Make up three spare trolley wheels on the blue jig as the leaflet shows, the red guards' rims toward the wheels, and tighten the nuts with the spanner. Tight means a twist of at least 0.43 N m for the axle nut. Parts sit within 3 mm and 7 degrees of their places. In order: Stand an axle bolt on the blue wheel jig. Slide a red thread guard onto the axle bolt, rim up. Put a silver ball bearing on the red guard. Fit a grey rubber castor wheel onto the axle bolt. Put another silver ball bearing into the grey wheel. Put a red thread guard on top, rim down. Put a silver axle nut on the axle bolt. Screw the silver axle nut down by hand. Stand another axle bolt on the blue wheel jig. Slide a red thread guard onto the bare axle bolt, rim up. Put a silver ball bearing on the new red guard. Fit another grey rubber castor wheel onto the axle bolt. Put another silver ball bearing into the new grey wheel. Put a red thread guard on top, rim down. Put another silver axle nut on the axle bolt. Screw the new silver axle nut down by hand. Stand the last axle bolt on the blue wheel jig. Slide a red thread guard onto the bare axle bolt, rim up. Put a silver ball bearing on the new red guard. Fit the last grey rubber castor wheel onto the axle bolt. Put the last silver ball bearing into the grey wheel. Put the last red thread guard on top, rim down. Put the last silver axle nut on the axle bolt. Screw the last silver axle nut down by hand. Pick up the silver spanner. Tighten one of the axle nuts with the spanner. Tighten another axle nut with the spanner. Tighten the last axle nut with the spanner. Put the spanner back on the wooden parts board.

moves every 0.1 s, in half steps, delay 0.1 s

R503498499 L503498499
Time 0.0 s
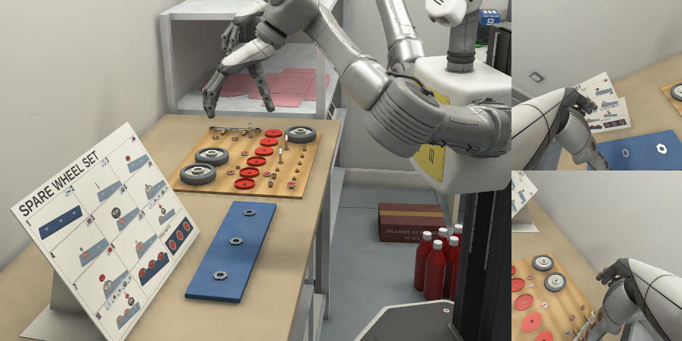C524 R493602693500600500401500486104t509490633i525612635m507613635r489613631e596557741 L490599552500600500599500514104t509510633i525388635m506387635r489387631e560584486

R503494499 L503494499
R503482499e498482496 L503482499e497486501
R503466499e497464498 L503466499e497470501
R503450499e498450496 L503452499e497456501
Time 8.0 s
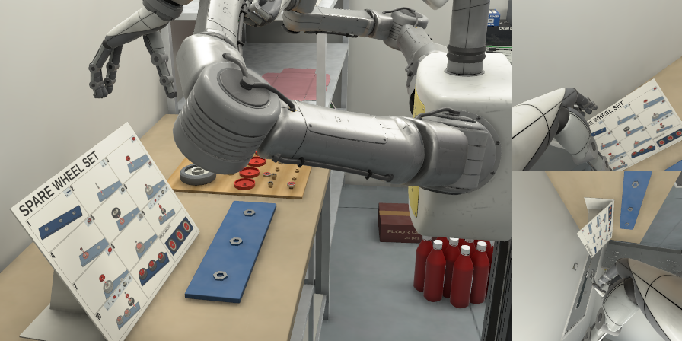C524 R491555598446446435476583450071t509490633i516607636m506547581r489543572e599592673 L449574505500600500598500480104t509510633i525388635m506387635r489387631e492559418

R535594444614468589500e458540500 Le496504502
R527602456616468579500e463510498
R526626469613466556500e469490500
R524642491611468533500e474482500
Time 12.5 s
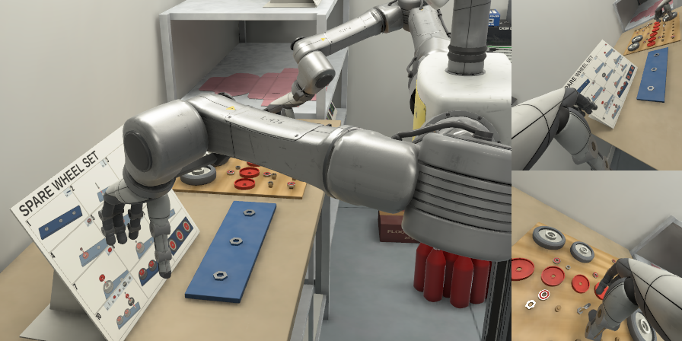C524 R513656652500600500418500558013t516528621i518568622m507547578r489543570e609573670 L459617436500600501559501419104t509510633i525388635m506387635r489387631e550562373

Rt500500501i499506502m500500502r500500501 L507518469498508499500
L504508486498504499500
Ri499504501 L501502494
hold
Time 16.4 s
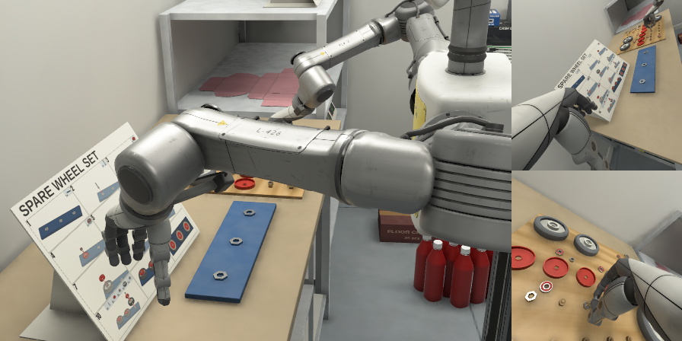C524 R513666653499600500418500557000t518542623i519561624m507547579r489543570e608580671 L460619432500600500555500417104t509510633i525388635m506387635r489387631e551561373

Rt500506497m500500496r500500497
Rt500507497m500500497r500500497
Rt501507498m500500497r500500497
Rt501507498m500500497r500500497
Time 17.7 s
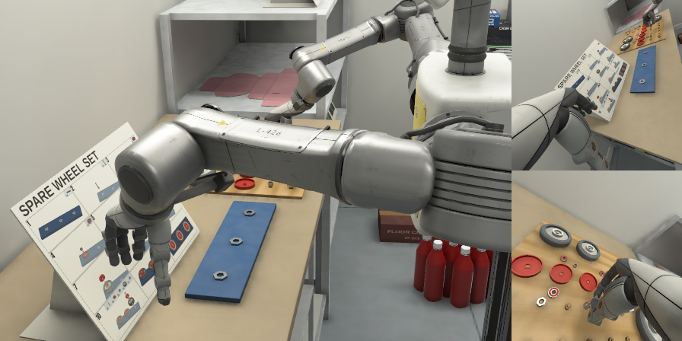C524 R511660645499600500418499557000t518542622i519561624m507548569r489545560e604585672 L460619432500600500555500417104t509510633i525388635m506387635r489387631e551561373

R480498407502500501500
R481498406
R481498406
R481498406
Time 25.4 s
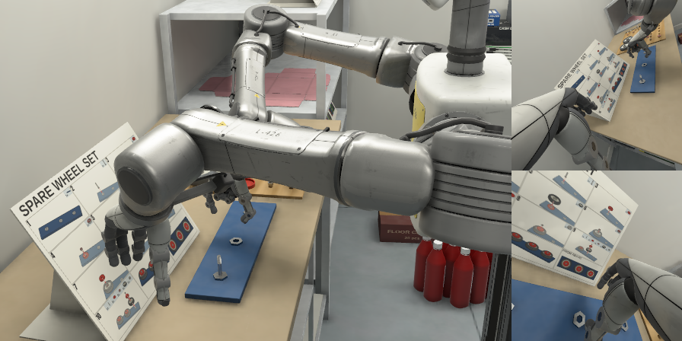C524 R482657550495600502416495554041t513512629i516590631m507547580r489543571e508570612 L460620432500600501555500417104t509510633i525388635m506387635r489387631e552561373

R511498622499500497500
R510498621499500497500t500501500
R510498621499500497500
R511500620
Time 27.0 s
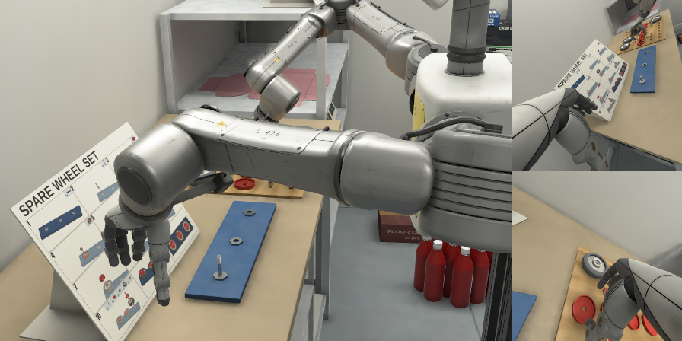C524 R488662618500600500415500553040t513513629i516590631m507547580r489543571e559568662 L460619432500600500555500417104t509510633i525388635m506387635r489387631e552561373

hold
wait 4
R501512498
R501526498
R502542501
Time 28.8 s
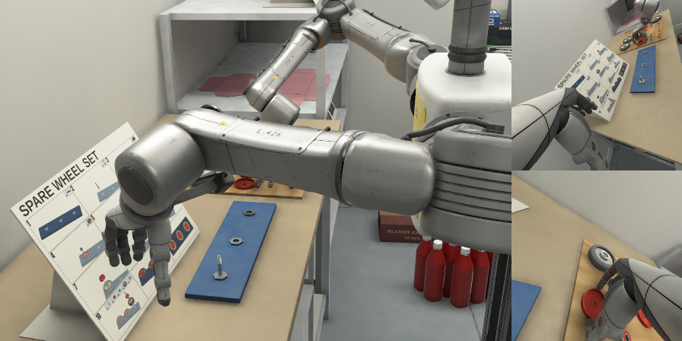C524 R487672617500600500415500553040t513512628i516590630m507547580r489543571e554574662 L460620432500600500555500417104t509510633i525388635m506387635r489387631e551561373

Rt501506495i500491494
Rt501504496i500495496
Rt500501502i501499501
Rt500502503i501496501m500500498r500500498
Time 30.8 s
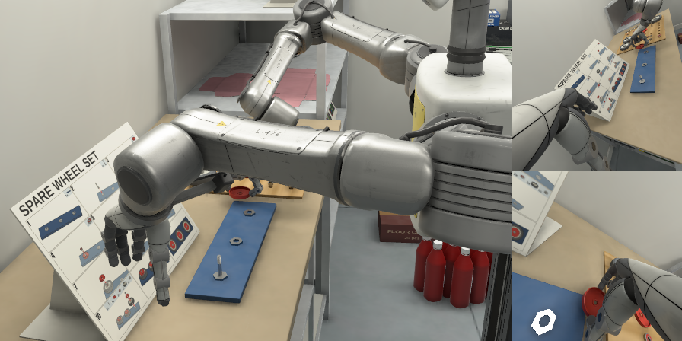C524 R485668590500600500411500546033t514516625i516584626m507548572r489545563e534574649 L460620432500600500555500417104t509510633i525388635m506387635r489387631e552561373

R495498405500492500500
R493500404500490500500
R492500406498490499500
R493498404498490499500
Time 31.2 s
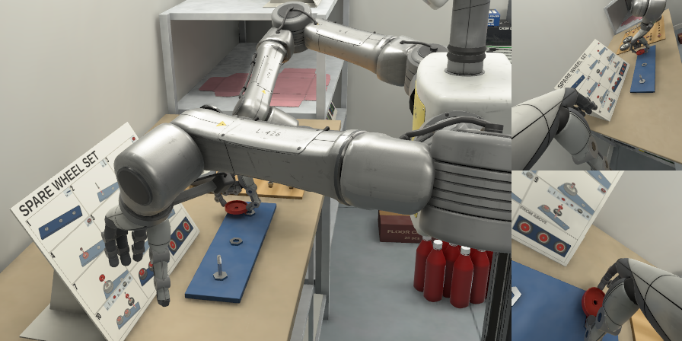C524 R483669570501600500409501540033t514516625i516584626m507548572r489545563e520577635 L460620432500600500555500417104t509510633i525388635m506387635r489387631e552561373

R497498406498490499500
R495496405500490500500
R494490407500492500500
R495480410497492501500
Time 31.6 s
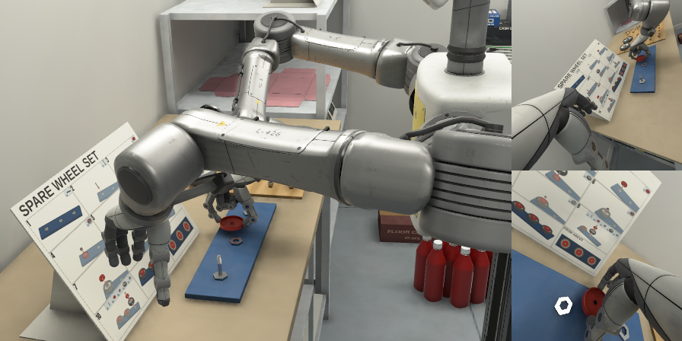C524 R481668551502600500406502534033t514516625i516584626m507548572r489545563e510579620 L460620432500600500555500417104t509510633i525388635m506387635r489387631e552561373

R495468412497490501500
R496462415498490499500
R496458415498490499500
R495456417500490500500
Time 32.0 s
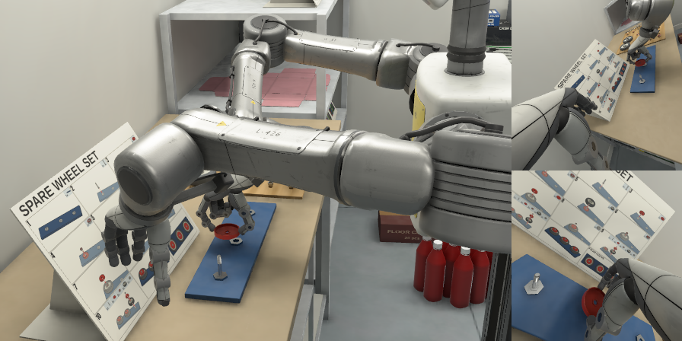C524 R480661533503600499404503528033t514516625i516584626m507548572r489545563e504576606 L460620432500600500555500417104t509510633i525388635m506387635r489387631e552561373

R494462414499492502500
R494474414497492501500
R495486424498492499500
R497496440500494500500
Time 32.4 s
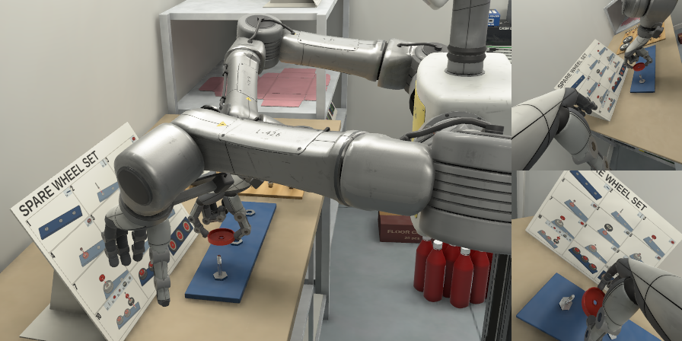C524 R478655515503600500403503523033t514516625i516584626m507548572r489545563e501574592 L460620431500600500555500417104t509510633i525388635m506387635r489387631e552561373

R499498460499496502500
R500498477
R501498491497498501500
R502500497
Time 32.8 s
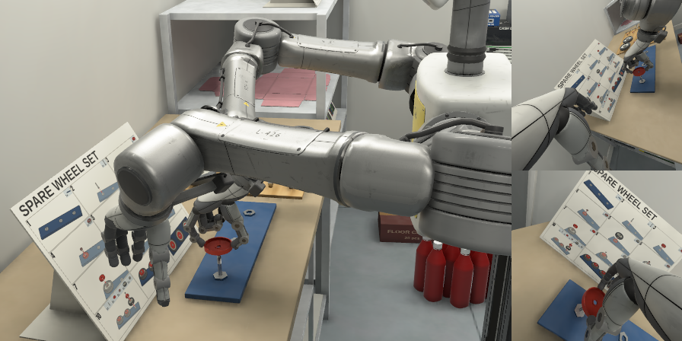C524 R478655509503600499402503520033t514516625i516584626m507548572r489545563e500575586 L460620432500600500555500417104t509510633i525388635m506387635r489387631e552561373

hold
hold
R502498501
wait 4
R502498504
hold
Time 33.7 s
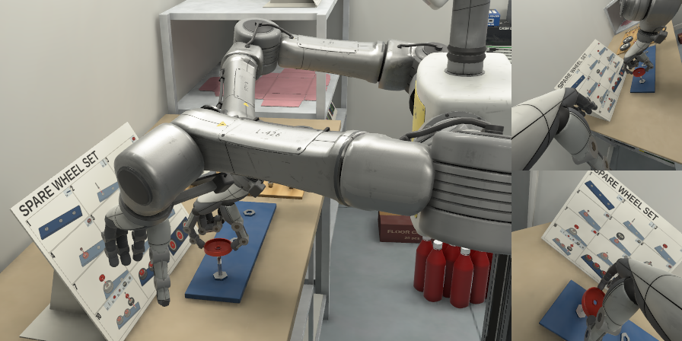C524 R477656509503600499402503520033t514516625i516584626m507548572r489545563e500575586 L460620432500600500555500417104t509510633i525388635m506387635r489387631e552561373

R503498502
hold
hold
R502506501498500499500
R502516501496500500500
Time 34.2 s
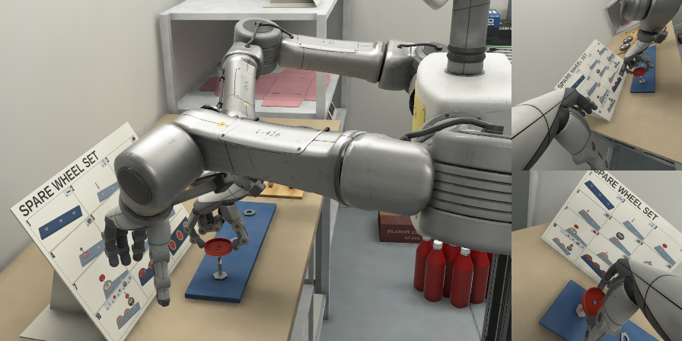C524 R478656509503600499402503520033t514516625i516584626m507548572r489545563e500575586 L460620432500600500555500417104t509510633i525388635m506387635r489387631e552561373

R502520501
R502518501
R503522502
R503528502
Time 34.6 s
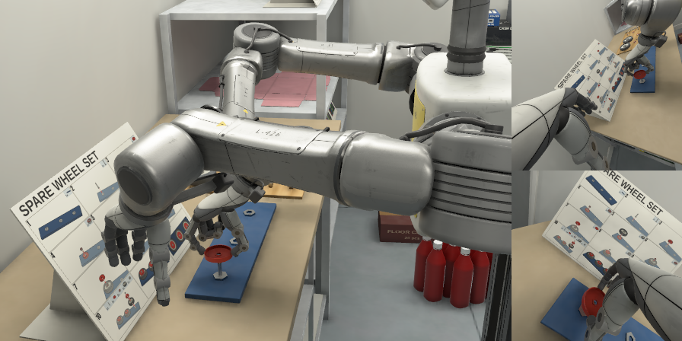C524 R477661509503600497402504520033t514516625i516584626m507548572r489545563e500578587 L460620432500600500555500417104t509510633i525388635m506387635r489387631e552561373

R502538501
R502544501
R503538502
R503526502
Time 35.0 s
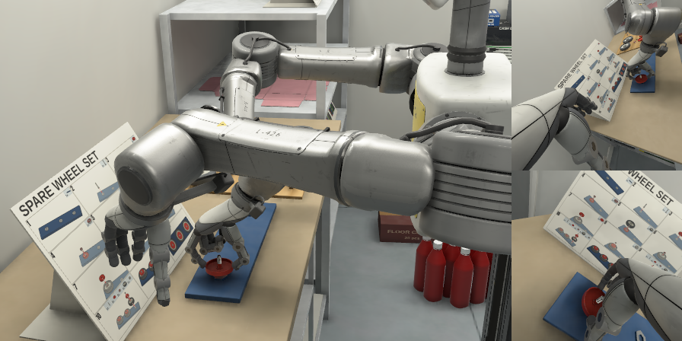C524 R477669509503600497402504520033t514516625i516584626m507548572r489545563e499584585 L460620432500600500555500417104t509510633i525388635m506387635r489387631e552561373

hold
R502502501
hold
hold
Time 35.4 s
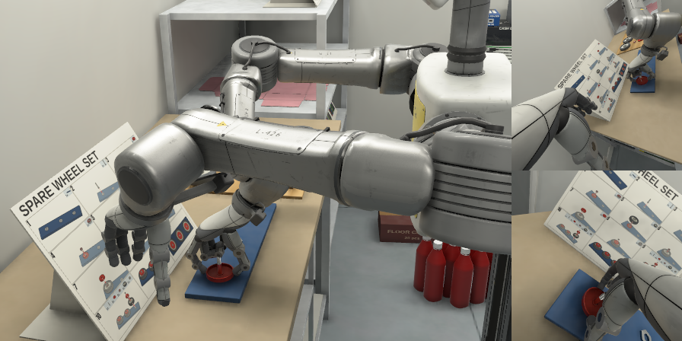C524 R477671509503600497402503520033t514516625i516584626m507548572r489545563e499585585 L460620432500600500555500417104t509510633i525388635m506387635r489387631e552561373

Rt500503500i501497500
R502498501500502500500t500501500i500499500
Rt500500501i500500501
Rt500499501i500501501
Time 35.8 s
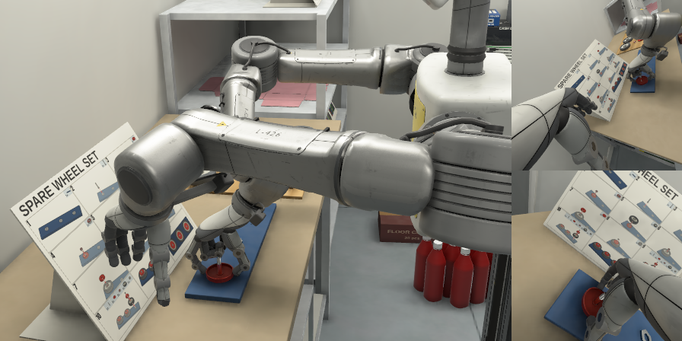C524 R477670509503600497402504521035t514515626i516584626m507548572r489545563e499585585 L460620432500600500555500417104t509510633i525388635m506387635r489387631e552561373

R503496502i500501501
R503492502t500499502i500501502
R503480502t499497503i500503503
R505464508i500503503m500500502r500499502
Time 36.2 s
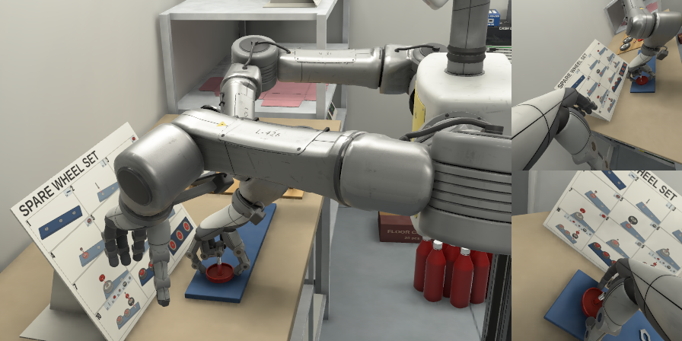C524 R478669509503600497402503521038t513513628i516587629m507548572r489545563e499584585 L460620432500600500555500417104t509510633i525388635m506387635r489387631e552561373

R513448532t500499501m500499504r500499504
R524440560m500499505r500499505
R535450585500504500500i500501500m500499505r500499505
R541466598500512500500t500499500m500500504
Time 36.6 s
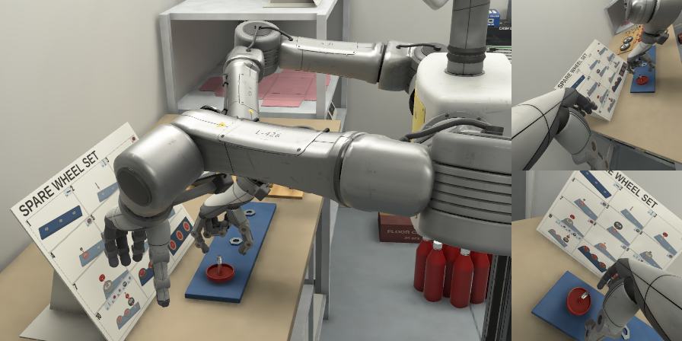C524 R482659519502600497402503522039t513513629i516589630m507547578r489544569e502575596 L460620432500600501555500417104t509510633i525388635m506387635r489387631e552561373

R543482606502520501500r500500502
R543490609503524499500
R544496607503526499500
R546498608504528500500
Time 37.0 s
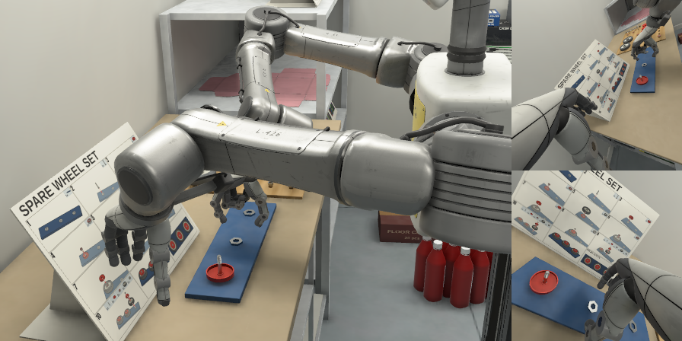C524 R490656540501600497407502536040t513512629i516590630m507547580r489544571e507572612 L460620432500600501555500417104t509510633i525388635m506387635r489387631e552561373

R547500611504530500500
R545502610504528500500
R545502610503528499500
R545500610503528499500
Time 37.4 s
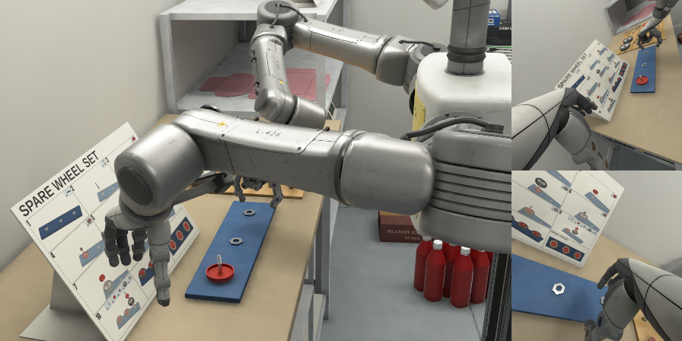C524 R499656562499600498416501554040t513512629i516590630m507547580r489544571e516571628 L460620432500600501555500417104t509510633i525388635m506387635r489387631e552561373

R545500610503528499500
R545500610504528500500
R545500610504528500500e572490573
R545500610503528499500e584488573
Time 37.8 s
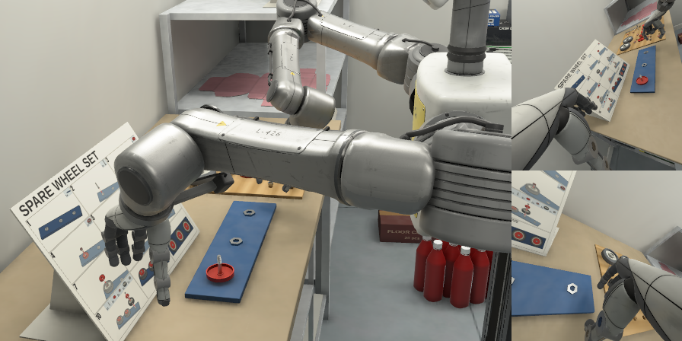C524 R508656584499600500428499569040t513512629i516590630m507547580r489544571e530570644 L460620432500600501555500417104t509510633i525388635m506387635r489387631e552561373

R546500608503528499500
R544504607503528499500
R540512595503518499500
R533518577503508499500
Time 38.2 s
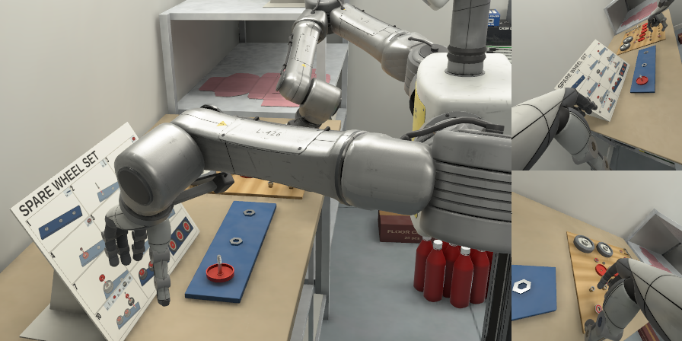C524 R516657605499600500441499580040t513512629i516590630m507547580r489544571e550568658 L460619432500600501555501417104t509510633i525388635m506387635r489387631e552561373

R522520549
R510518522
R503512507
R501506503
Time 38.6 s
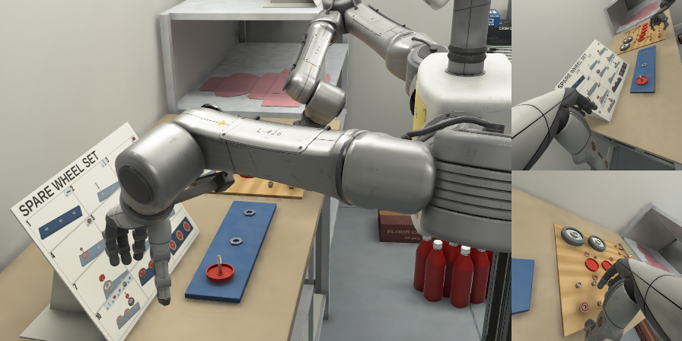C524 R519661611499600501441498581040t513512629i516590630m507547580r489544571e557570662 L460620432500600500555500417104t509510633i525388635m506387635r489387631e552562373

hold
hold
hold
hold
hold
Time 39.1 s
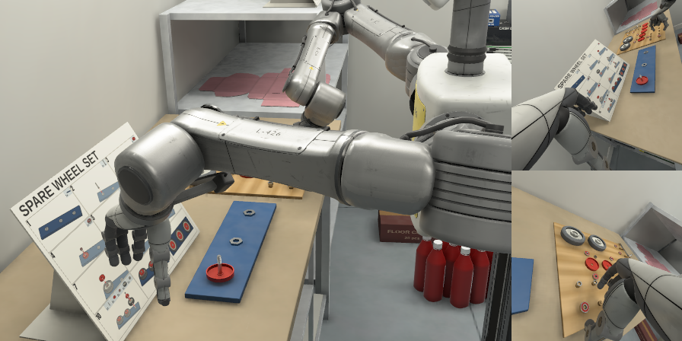C524 R519661612499600502441498581040t513512629i516590630m507547580r489544571e557570662 L460620432500600500555500417104t509510633i525388635m506387635r489387631e552561373

hold
hold
R503500499
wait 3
R502512501t501503497i500496497
R500528500t501506493i500493493
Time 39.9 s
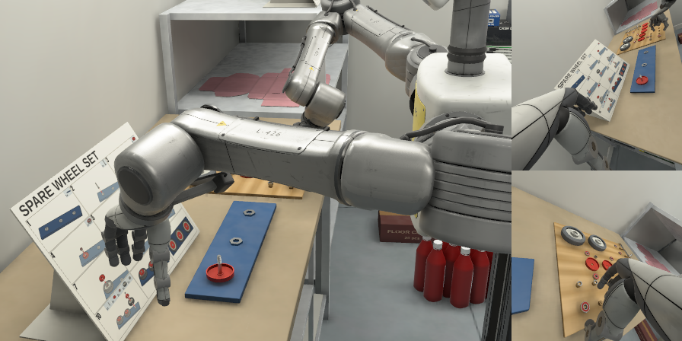C524 R519661611499600502441498581040t513512629i516589630m507547580r489544571e556571662 L460620432500600500555500417104t509510633i525388635m506387635r489387631e552561373

R500546500t502509494i501491494
R503552499t502510496i501491497e469532490
R503542499t501508499i500496500e476528492
R502526501i500496500e488518497
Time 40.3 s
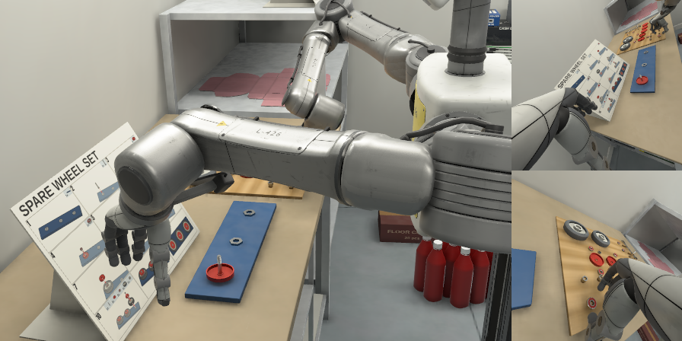C524 R519671611499600502441498581023t515523622i517578624m507547580r489544571e551577661 L460619432500600500555500417104t509510633i525388635m506387635r489387631e552561373

R502512501t498494503i500498499
Rt499496502i501495499m500500497r500500498
R503500499t499497499i500499500m500500501r500500501
Rt500501498m500500501r500500501
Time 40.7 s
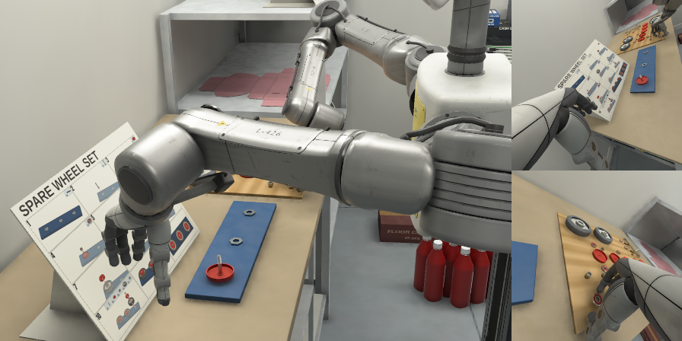C524 R519673611499600502441498581023t515521624i518574623m507547578r489544570e550578661 L460619432500600500555500417104t509510633i525388635m506387635r489387631e552561373

R502500501t501502498
Rt501505499
Rt500503499i500498499
Rt500501500i500499500
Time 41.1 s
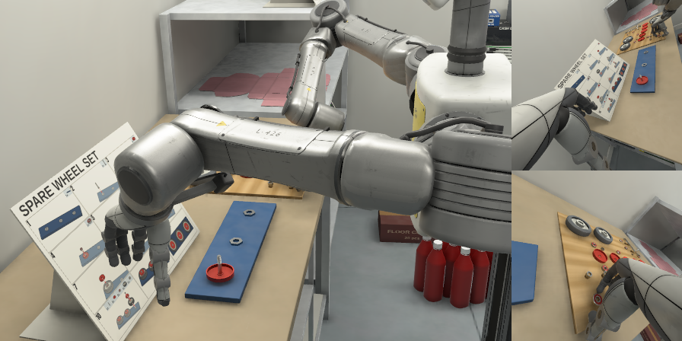C524 R519673611499600502441498581020t515524622i517575624m507547580r489544571e550578661 L460620432500600500555500417104t509510633i525388635m506387635r489387631e552561373

Rt500503500i500496500
Rt501506501i500496501
Rt502509500i501495500
Rt501505500i501495500
Ri500499500
